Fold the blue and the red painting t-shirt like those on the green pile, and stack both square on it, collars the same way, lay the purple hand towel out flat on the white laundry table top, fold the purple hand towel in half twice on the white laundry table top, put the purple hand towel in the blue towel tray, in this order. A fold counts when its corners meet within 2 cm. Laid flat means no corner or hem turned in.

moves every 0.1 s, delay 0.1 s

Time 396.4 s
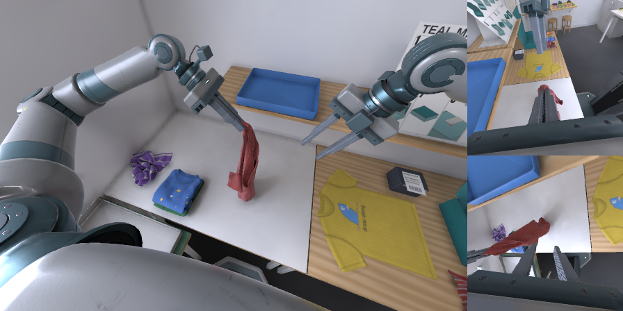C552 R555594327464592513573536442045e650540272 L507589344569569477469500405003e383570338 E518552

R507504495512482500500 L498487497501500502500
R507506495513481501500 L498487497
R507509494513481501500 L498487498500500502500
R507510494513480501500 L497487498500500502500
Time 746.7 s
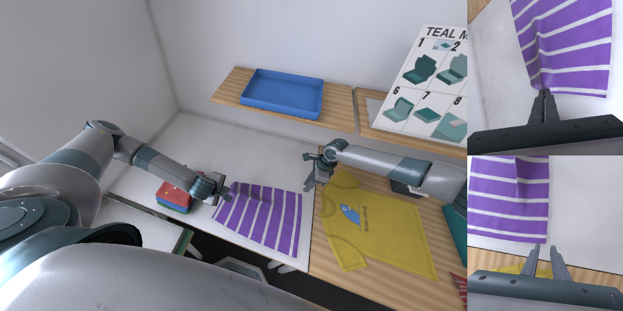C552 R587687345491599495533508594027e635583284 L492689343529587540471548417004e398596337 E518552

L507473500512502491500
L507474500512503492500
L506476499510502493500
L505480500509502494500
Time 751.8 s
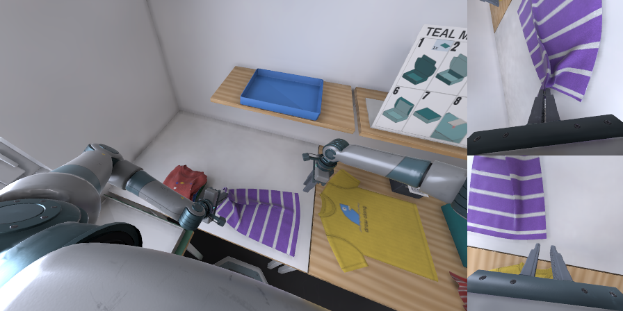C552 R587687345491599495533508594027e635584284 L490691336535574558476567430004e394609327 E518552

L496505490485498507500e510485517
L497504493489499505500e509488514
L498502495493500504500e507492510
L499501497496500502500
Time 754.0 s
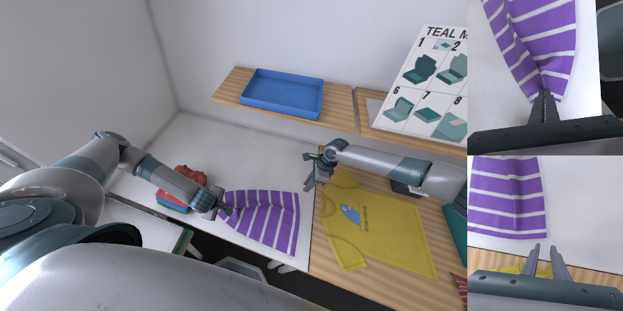C552 R587687345491599495533508594027e635583284 L487698327519594530470534411004e400604334 E518552

L498495495
L498493495
L498490495498500500500
L497488495498500501503
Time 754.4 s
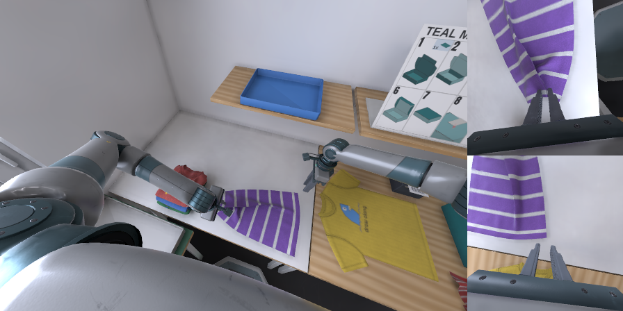C552 R587687345491599495533508594027e635583284 L487697326519594529470534411015e400604334 E518552

L497485495497500501500
L497484495497500501500
L496482494497500501500e499486507
L495482493496500502500
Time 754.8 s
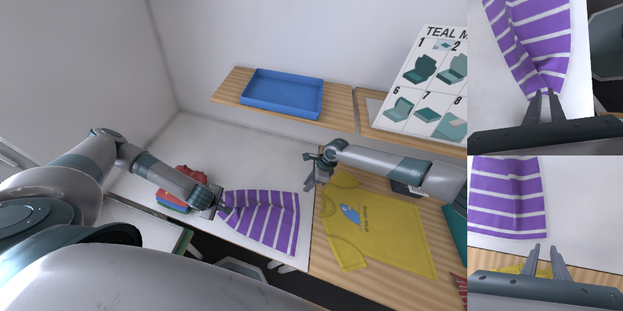C552 R587687345491599495533508594027e635583284 L486693324518595526469531410018e399601335 E518552

L494481493496500502500
L494483493495500502500
L495484494496500501500
L496486495496500501500
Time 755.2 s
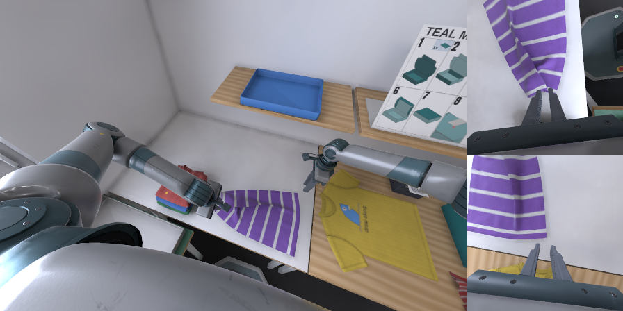C552 R587687345491599495533508594027e635584284 L484687322517596522469526409018e398597337 E518552

L496488496
L496489497498500501500
L497491497498500501500
L498493497
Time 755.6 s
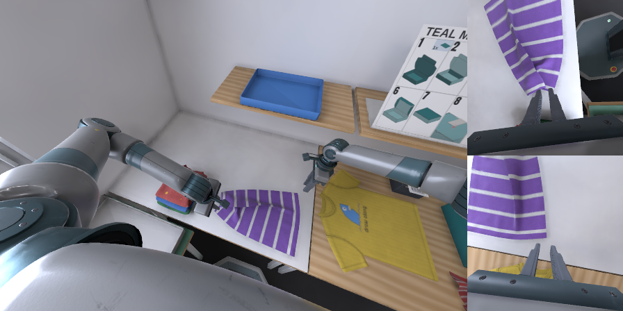C552 R587687345491599495533508594027e635584284 L483683321516597518469522408018e396594338 E518552

hold
L499498499
hold
hold
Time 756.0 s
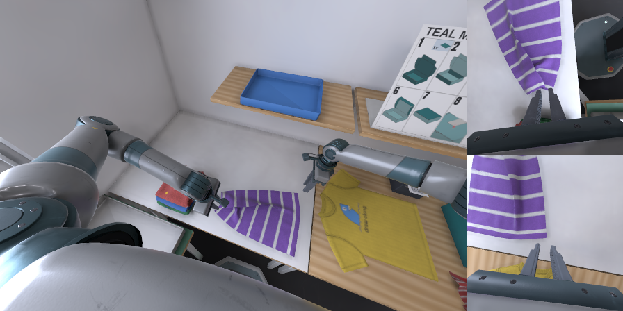C552 R587687345491599495533508594027e635584284 L482681321515597517468521407018e396592338 E518552

L500499499
hold
R498499500500500500488 L500500499500500500482
R494498501501500500500 L499501498
R489496502 L498503498501500500500
R485495502502500500500 L498504498
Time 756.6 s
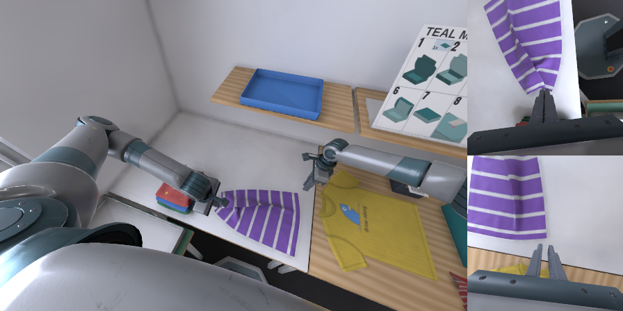C552 R586687345491599495533508594015e635584284 L482681321515597517468521407000e396592338 E518552

R482494503 L497505498502500500500
R478494504502500500500 L497507498
R474493506502500500500 L497508498502500500500
R470492506503500500500 L497510498502500500500
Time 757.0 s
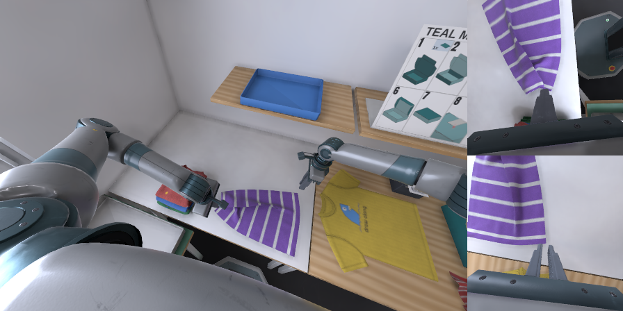C552 R580686346491600497533506594015e633584286 L481683320515597518468522408000e395594337 E518552

R466492507504500500500 L497511498503500500500
R461492507504500500500 L497512498503500499500
R458494508504500501500e479502519 L497513498504500499500
R455496508503500501500 L497514499504500499500
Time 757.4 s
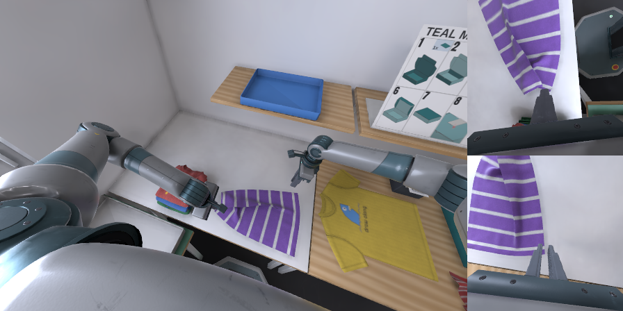C552 R570683349491600500533503594015e629584290 L480687320515597521468525408000e395597336 E518552

R453497508503500501496 L497516499504500500500
R451498507 L498516501504500500500
R452499506501500501497 L499516501503500500500
R454499505 L499514502503500500500
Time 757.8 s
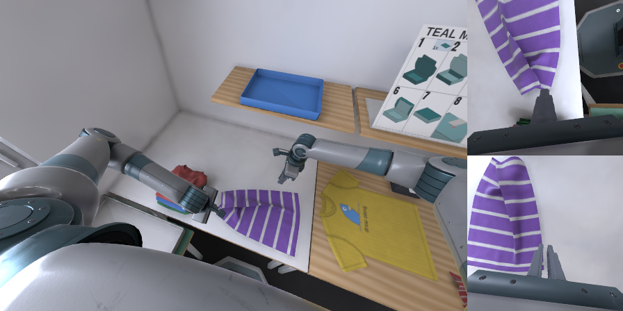C552 R554682352490599503533500595011e621586296 L479692320516596525468529410000e395600333 E518552

R457499505501500502500 L500513502e503505499
R460499504 L500513502502500500500e504505499
R464500503 L501511502502500500500e504505499
R468499502 L501510502502500500500e503505499
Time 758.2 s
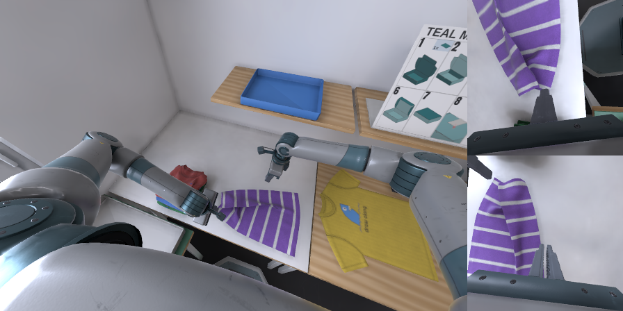C552 R539682354489599504533500594008e611588302 L479697321516595527469531410000e396603332 E518552

R473499501500500501503 L501508501502500500500e503504499
R478499501500500501503 L501507501
R481499501501500501490 L501505501
R484499500 L501505501501499500500
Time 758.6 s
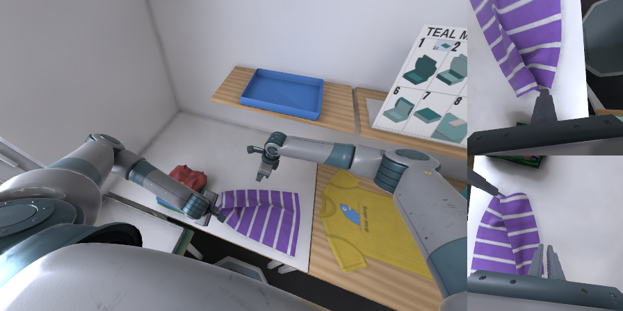C552 R530683354488599504533500594011e604590305 L480701322516594529468533411000e397605331 E518552

R488499500
hold
hold
hold
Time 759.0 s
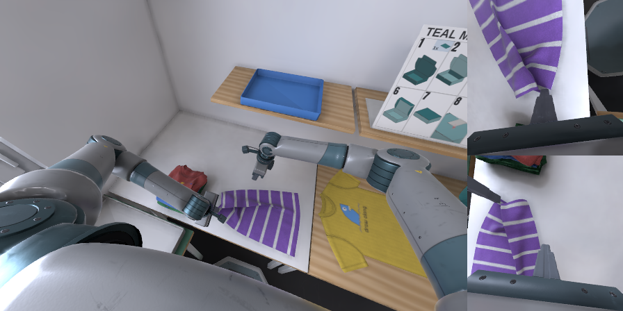C552 R525683355487599505533500594000e601590306 L480702322516594530469534411000e397606331 E518552

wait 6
L501499499
hold
hold
hold
L501500499
hold
L500501499
L500501498
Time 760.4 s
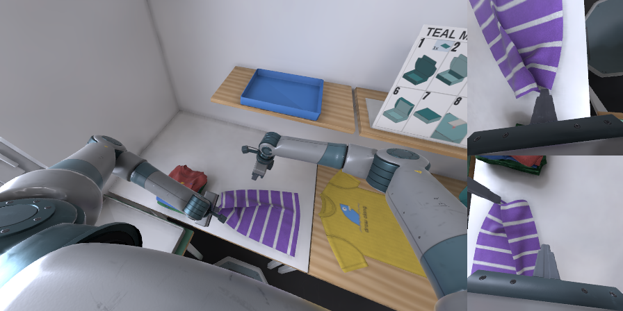C552 R525683355487599505533500594000e601591306 L480703323516594530469534411000e397606331 E518552

L499501496
L498501493
L498501491
L497501489
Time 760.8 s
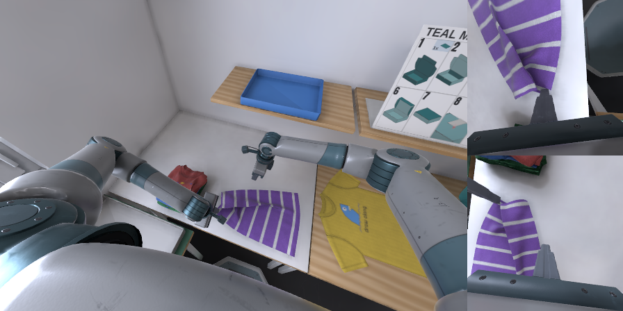C552 R525683355487599505533500594000e601591306 L479703322516594530469534411000e397606331 E518552

L496502486
L495502483
L494502481
L493501479
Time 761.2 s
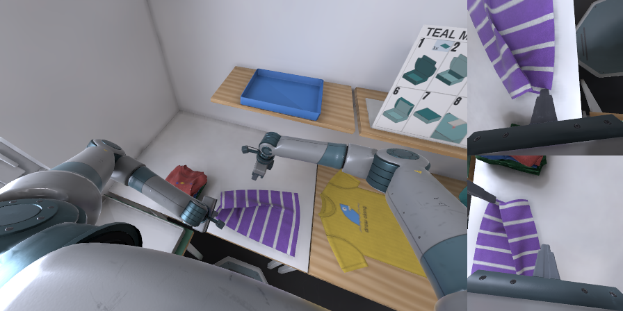C552 R525683355487599505533500594000e601591306 L478703317516594530469534411000e396608329 E518552

L493501479
L493501479
L494501480
L495501482
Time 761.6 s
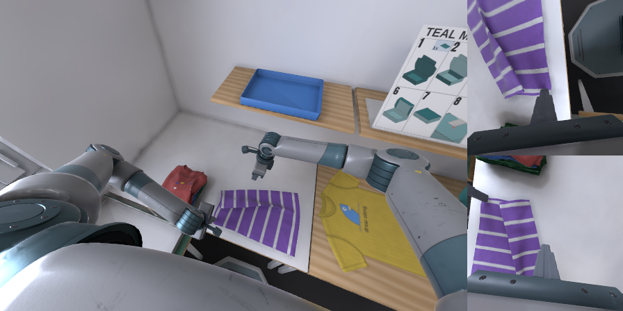C552 R525683355487599505533500594000e601591306 L476703311516594530469534411000e394610326 E518552

L496501485
L497501487
L497501489
L498501492
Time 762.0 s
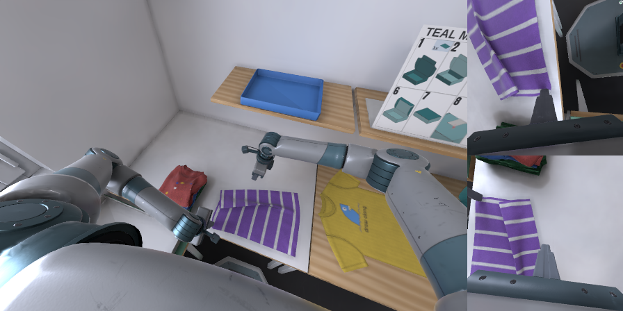C552 R525683355487599505533500594000e601591306 L475703307516594530469534411000e393612324 E518552

hold
hold
hold
R495499498500499500500
R488499497500498500500e489498506
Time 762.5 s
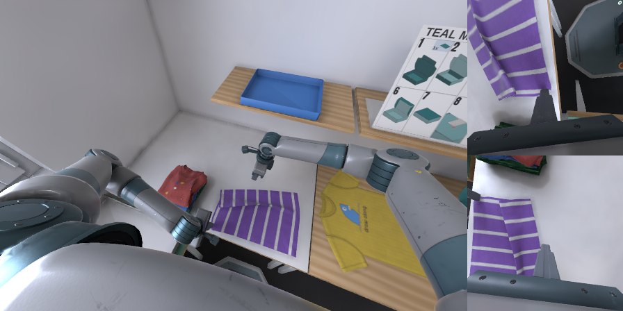C552 R525683355487599505533500594000e601591306 L474703306516594531469534411000e393613323 E518552

R480500497500497500500
R475500497500496499500
R470502496500495499500
R464503495500494499500
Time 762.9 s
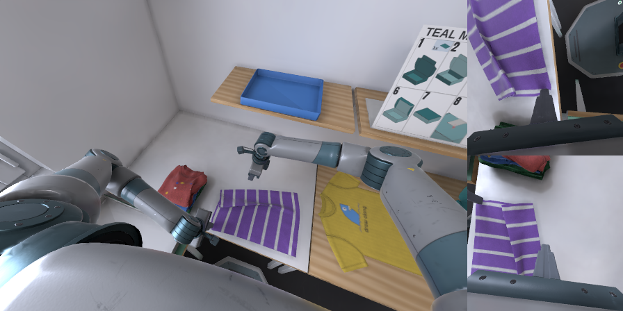C552 R519683355487599504530500595000e596590308 L474703306516594530469534411000e393613323 E518552

R459506494500493499500
R456509493500492498500
R454512492499491498500
R455515492499490498500
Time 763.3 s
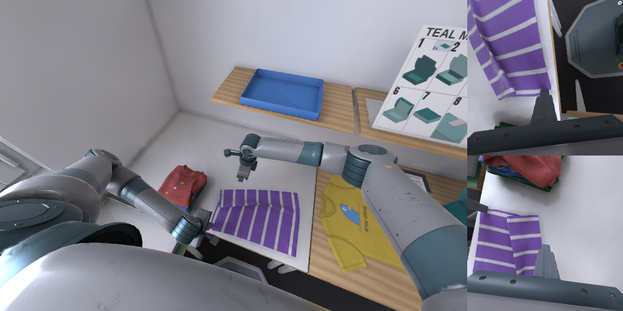C552 R506685353489599503522500597000e585593311 L474703306516594530469534411000e393613323 E518552

R459517493500490498500
R463518492500491498500e457509502
R469520493501492498500
R475522494500493498500
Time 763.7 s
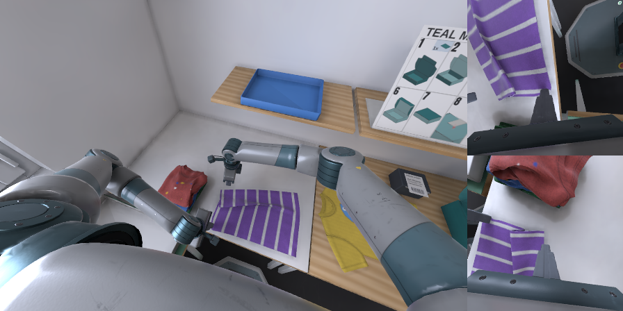C552 R492691351491600500511501599000e569596313 L474703305516594530469534411000e394613323 E518552

R481523494500494498500
R486522495
R490519496501497499500
R493516496501497499500
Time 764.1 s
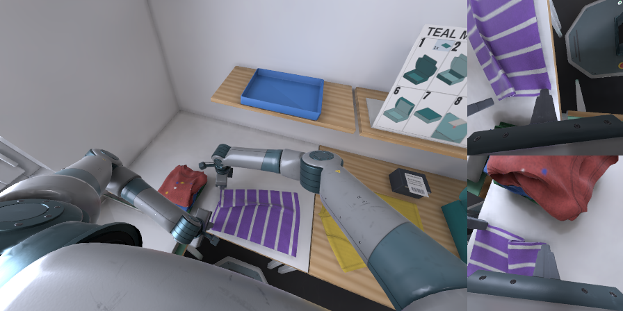C552 R485698349493600499504501600000e559600311 L474703305516594530469534411000e394613323 E518552

R496510497
R498504498
hold
hold
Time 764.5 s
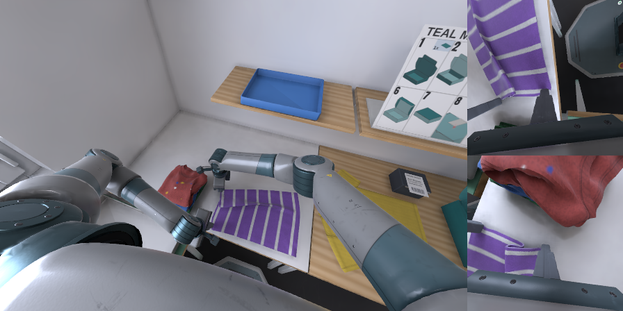C552 R483703348494600500501500600000e555602310 L474703306516594530469534411000e394613323 E518552

hold
hold
R501500499
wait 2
R501499501500501500500
R502499503500502500500
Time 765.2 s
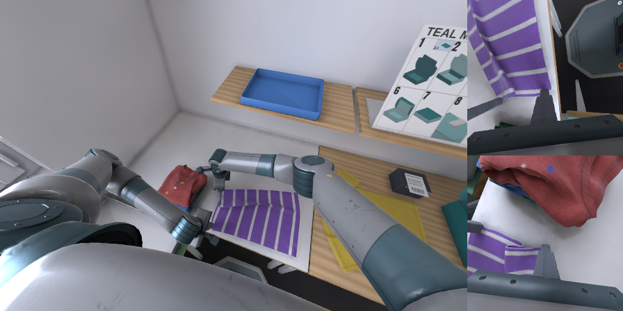C552 R483703348494600500501500600000e555603310 L474703306516594530469534411000e394613323 E518552

R503499506500503500500
R504500507500503500500
R505500510500504500500
R506500512500505500500
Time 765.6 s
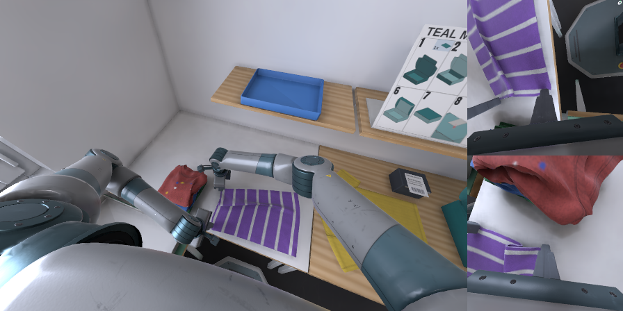C552 R483703350494600500504500600000e554603310 L474703306516594530469534411000e394613323 E518552

R507500515500506500500
R508500516501506500500
R509500518501507500500
R510500519501507500500
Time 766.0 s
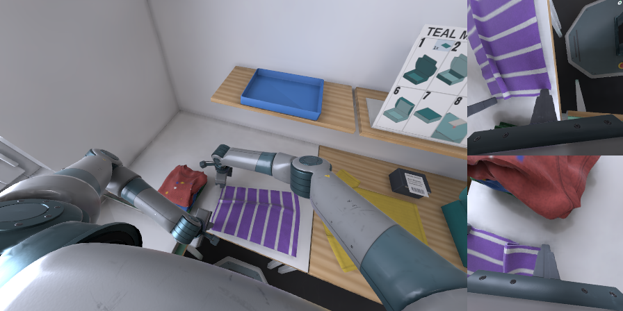C552 R485704355495600500510501599000e553603310 L474703306516594530469534411000e394613323 E518552

R510500520500508500500
R509500519500507500500
R509500517500507500500
R508500515501506500500
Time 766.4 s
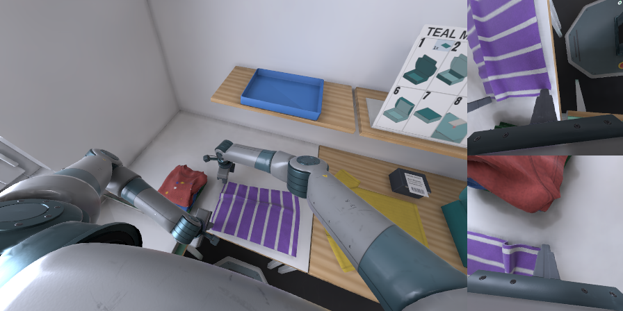C552 R488704362495600500519501598000e550603310 L474703306516594530469534411000e394613323 E518552

R507500512501505500500
R505500510501504500500
R504500508501503500500
R504500506501503500500
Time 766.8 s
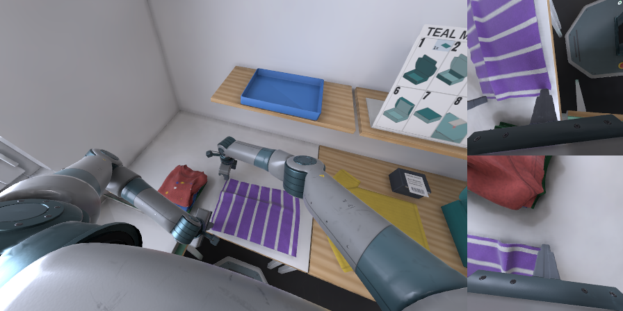C552 R490704367495600501525501597000e548602310 L474703306516594530469534411000e394613323 E518552

hold
hold
hold
hold
